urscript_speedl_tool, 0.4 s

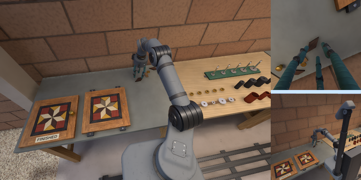R 26 719 721, -8 99 9, -90 -3 -44, 56. Base. Head -10 52. Camera 768, 0 79 62, 100 0 0

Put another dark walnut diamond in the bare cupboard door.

speedl(in_tool([0.018, -0.003, 0.000, 0.06, 0.21, 0.60]), a=5)
rq_move(143)
set_base([0.000, 0.000, 0.000])
set_head([0.00, 0.00])
